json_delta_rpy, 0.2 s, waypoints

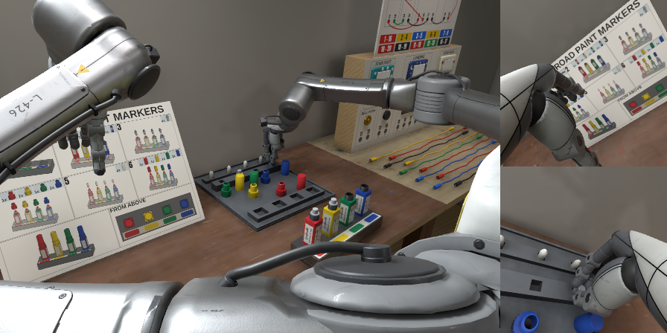R 813 -330 48, 0 0 -100, 94 -35 0, 4, tips 17 39 134, 25 57 135, 7 63 135, -11 44 69. L 635 227 274, 0 0 -100, -100 0 0, 104, tips 9 10 133, 25 -112 135, 7 -113 135, -11 -113 131. Base. Camera 41 371 530, 70 -56 -44, -61 -79 3

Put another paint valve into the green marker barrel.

{"right": {"position": {"x": -2.7, "y": 0.6, "z": 24.6}, "grip": 0.00, "thumb": {"thumb_x": 0.6, "thumb_y": 5.6, "thumb_z": -1.5}, "index": {"index_x": -0.6, "index_y": -2.9, "index_z": -1.2}, "middle": {"middle_x": -0.2, "middle_y": -4.2, "middle_z": -1.2}, "ring": {"ring_x": 0.0, "ring_y": 0.0, "ring_z": -3.0}}, "left": {"position": {"x": 0.1, "y": 0.0, "z": 0.0}, "rotation": {"roll": 0.0, "pitch": -0.1, "yaw": 0.0}}, "base": {"forward": 0.0, "left": 0.1, "turn_left": 0.0}}
